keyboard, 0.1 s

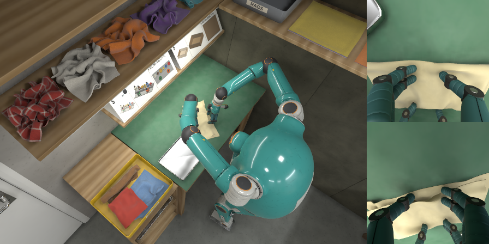R 188 1403 866, -20 98 -8, 16 -5 -99, 52, tips 0 -35 145, 12 34 147, -12 34 146. L 80 1402 832, 9 100 -1, -29 3 96, 44, tips 0 31 146, 12 -30 147, -12 -30 146. Base. Camera 1422, 1 86 51, 100 -1 0

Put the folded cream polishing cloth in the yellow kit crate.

L> f2 x1
